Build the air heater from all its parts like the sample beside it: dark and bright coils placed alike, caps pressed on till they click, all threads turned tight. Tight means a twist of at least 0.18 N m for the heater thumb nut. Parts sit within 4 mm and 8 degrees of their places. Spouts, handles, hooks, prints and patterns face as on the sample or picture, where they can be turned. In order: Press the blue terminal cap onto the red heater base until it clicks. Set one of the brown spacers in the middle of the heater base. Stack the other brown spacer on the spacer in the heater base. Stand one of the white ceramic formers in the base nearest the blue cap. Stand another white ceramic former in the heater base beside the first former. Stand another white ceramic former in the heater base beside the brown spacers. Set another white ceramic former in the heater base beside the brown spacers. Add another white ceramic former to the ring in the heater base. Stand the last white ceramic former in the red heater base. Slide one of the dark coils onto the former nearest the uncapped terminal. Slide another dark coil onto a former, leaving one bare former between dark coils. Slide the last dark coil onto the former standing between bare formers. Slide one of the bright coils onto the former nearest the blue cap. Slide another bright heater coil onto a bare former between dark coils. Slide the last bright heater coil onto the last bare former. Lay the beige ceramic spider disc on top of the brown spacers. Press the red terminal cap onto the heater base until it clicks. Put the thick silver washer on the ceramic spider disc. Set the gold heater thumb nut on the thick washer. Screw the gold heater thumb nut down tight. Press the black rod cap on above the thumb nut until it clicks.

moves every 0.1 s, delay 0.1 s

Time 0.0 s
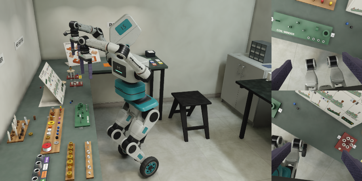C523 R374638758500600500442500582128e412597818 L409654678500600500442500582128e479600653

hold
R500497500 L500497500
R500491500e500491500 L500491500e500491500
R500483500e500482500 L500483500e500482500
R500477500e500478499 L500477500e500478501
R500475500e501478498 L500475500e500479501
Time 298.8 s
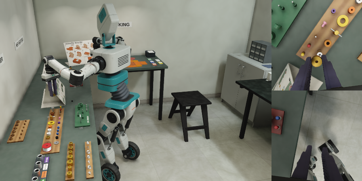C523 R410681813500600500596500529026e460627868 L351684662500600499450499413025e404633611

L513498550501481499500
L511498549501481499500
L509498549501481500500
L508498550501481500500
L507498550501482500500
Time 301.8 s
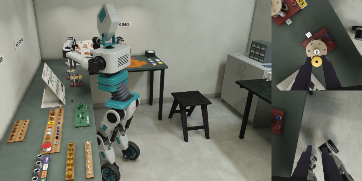C523 R410681813500600500596500529026e460627868 L351680807500600500597500477025e362623734

L499500500
hold
L500500500
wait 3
L501500500
hold
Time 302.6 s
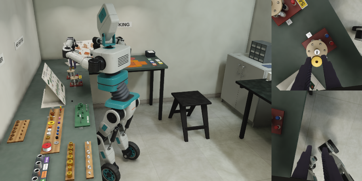C523 R410681813500600500596500529026e460627868 L351680808500600500597500477025e362624734

hold
hold
L500504500
L500509499
L499516499
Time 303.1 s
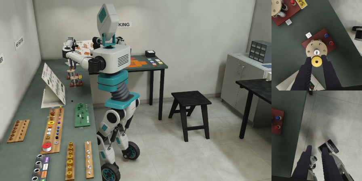C523 R410681813500600500596500529026e460627868 L351682807500600500597500477025e362625734

L499520500
L500519500
L500515500
L500510500
L500508500
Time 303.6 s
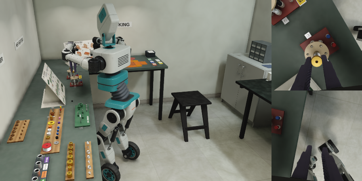C523 R410681813500600500596500529026e460627868 L351691807500600500597500477025e361629733

L500509500
L500512500
L500511500
L500507500
L500505500
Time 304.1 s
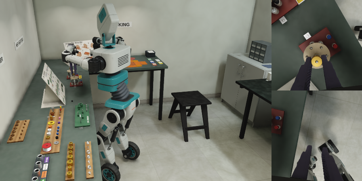C523 R410681813500600500596500529026e460627868 L351696807500600500597500477025e360632733

L500504500
hold
L500503500
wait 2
L500503500500513500500
L500503500500528500500
L500503500500540500500
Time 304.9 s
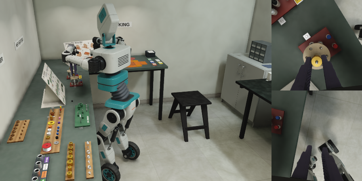C523 R410681813500600500596500529026e460627868 L351697807500600500593500464025e360632733

L500502500500549500500
L500502500500553500500
L500502500500553500500
L500502500500553500500
L499502500500553500500
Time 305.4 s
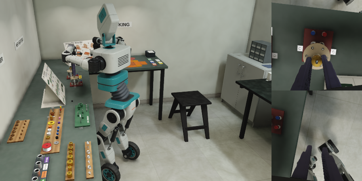C523 R410681813500600500596500529026e460627868 L351697807500600500536500407025e360632733

L499502500500554500500
L500502500500554500500
L500502500500553500500
L500502500500553500500
L500502500500553500500
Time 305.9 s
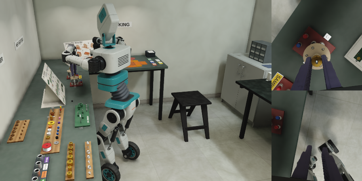C523 R410681813500600500596500529026e460627868 L351697807500600500440500420025e360632733

L500502500500553500500
L500502500500554500500
L500502500500554500500
L500501500500553500500
L500501500500553500500
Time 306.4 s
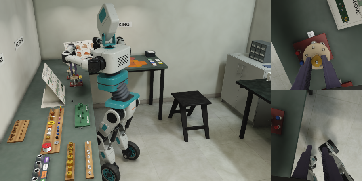C523 R410681813500600500596500529026e460627868 L351697807500600500400500508025e360632733

L500501500500554500500
L500501500500553500500
L500501500500552500500
L500501500500553500500
L500501500500553500500
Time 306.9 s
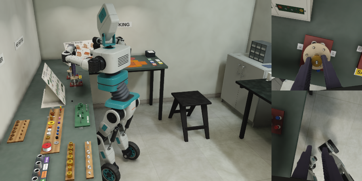C523 R410681813500600500596500529026e460627868 L351697807500600500454500589025e360633733

L500501500500553500500
L500501500500553500500
L500501500500552500500
L500501500500552500500
L500501500500551500500
